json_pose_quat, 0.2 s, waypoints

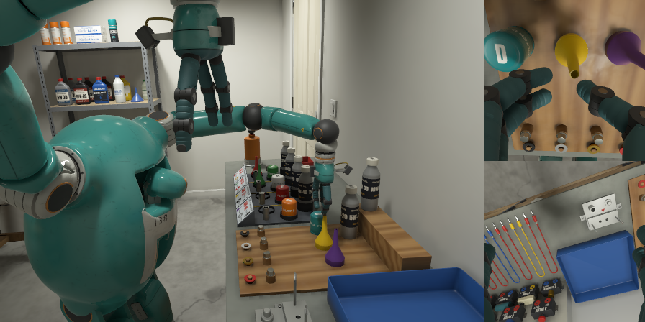R 388 -327 492, 0 0 -100, 0 100 0, 126, tips 0 -75 146, 12 74 147, -12 74 147. L 560 196 140, -1 1 -100, 25 -97 -1, 22, tips 0 20 145, 12 -19 146, -12 -19 147. Base. Camera 534 -736 572, -22 93 -29, 98 22 -4
{"right": {"position": [0.388, -0.327, 0.492], "rotation": [0.000, 0.000, -1.000, -0.001], "gripper": 0.126, "thumb": [0.000, -0.075, 0.146], "index": [0.012, 0.074, 0.147], "middle": [-0.012, 0.074, 0.147]}, "left": {"position": [0.560, 0.196, 0.140], "rotation": [0.005, -0.992, -0.126, 0.007], "gripper": 0.022, "thumb": [0.000, 0.020, 0.145], "index": [0.012, -0.019, 0.146], "middle": [-0.012, -0.019, 0.147]}, "base": [0.000, 0.000, 0.000]}

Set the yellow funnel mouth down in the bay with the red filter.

{"right": {"position": [0.388, -0.327, 0.493]}, "left": {"position": [0.571, 0.185, 0.140], "rotation": [0.005, -0.993, -0.121, 0.006], "middle": [-0.012, -0.020, 0.147]}}
